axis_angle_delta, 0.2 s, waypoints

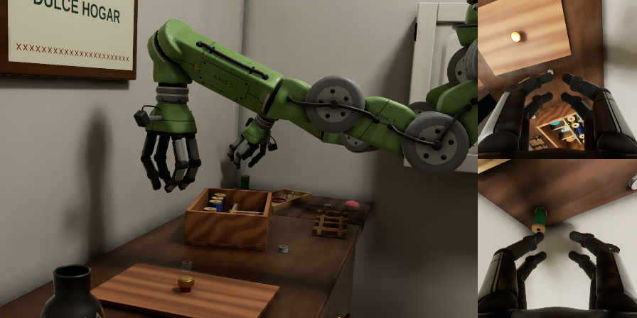R 732 -497 114, 49 -27 -83, 47 88 0, 38, tips 19 -27 147, 18 27 147, -18 26 147, -18 -27 146. L 639 245 169, 0 0 -100, 96 -29 0, 13, tips 18 14 146, 18 -15 146, -18 -15 146, -18 14 147. Base. Camera 213 1164 359, 30 -94 -14, -95 -31 5

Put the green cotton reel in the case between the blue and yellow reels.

right position: 0.9 -5.4 -1.0; rotation: -0.08 -0.11 -0.99 7.7; thumb: 0.0 0.0 0.0; index: 0.0 0.0 0.0; middle: 0.0 -0.1 0.0; ring: 0.0 0.0 0.0
left position: 0.0 0.0 0.0; rotation: 0.78 -0.09 -0.62 0.2; gripper: 1.2; thumb: 0.0 -0.1 0.0; index: 0.0 0.0 0.0; middle: 0.0 0.0 0.0; ring: 0.0 0.0 0.0
base: 0.0 0.0 0.0
